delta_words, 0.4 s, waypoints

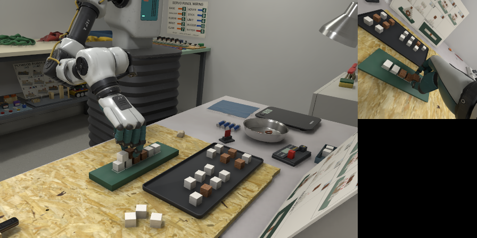R -97 332 656, 1 100 -1, 79 -1 -61, 10, tips 15 30 124, 16 64 125, 6 45 63, -10 42 56, -22 41 51. Base. Camera 399, 2 35 94, 100 -6 0

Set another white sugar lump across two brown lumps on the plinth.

R right 3 up 17 near 1 open 3t500497500i500502500m500498507r500499504l500499503 B500500500
